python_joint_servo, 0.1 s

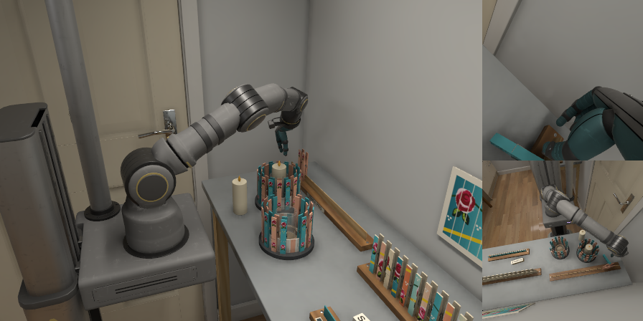R joints -5 60 47 62 -20 50 -51, 522 337 107, 5 -12 -99, 7 99 -12, 15, tips 13 20 104, 13 58 106, 5 36 62. Torso joints 586. Base. Camera 38 -751 634, 27 86 -43, 95 -30 -2
arm.servo_j([-0.080, 1.044, 0.829, 1.081, -0.352, 0.871, -0.883])
arm.gripper.move(0.015)
arm.move_thumb(0.013, 0.020, 0.104)
arm.move_index(0.013, 0.058, 0.106)
arm.move_middle(0.005, 0.036, 0.062)
torso.move(0.586)
base.move(0.000, 0.000, 0.000)

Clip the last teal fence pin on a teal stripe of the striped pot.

arm.servo_j([-0.079, 1.051, 0.823, 1.085, -0.355, 0.864, -0.886])
arm.gripper.move(0.014)
arm.move_thumb(0.013, 0.020, 0.105)
arm.move_index(0.013, 0.059, 0.106)
